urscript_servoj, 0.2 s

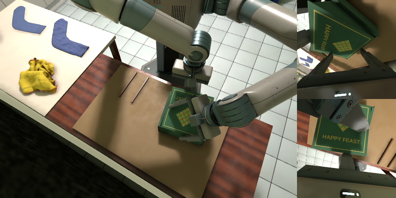R joints 125 -4 -112 97 -56 65 94, 479 136 95, 2 0 -100, -13 -99 0, 0. L joints 107 40 -104 93 129 -67 -10, 619 118 106, -10 -52 -85, 79 47 -39, 115. Torso joints 529. Camera 864 107 746, -44 -17 -88, -22 97 -7
servoj([2.1860, -0.0759, -1.9573, 1.6967, -0.9745, 1.1391, 1.6450]) # right
rq_move(255) # right
servoj([1.8747, 0.7009, -1.8182, 1.6260, 2.2526, -1.1688, -0.1666]) # left
rq_move(26) # left
set_torso([0.529])

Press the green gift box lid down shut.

servoj([2.1874, -0.0758, -1.9569, 1.6956, -0.9752, 1.1403, 1.6446]) # right
servoj([1.8810, 0.7349, -1.8241, 1.7094, 2.1809, -1.0901, -0.1436]) # left
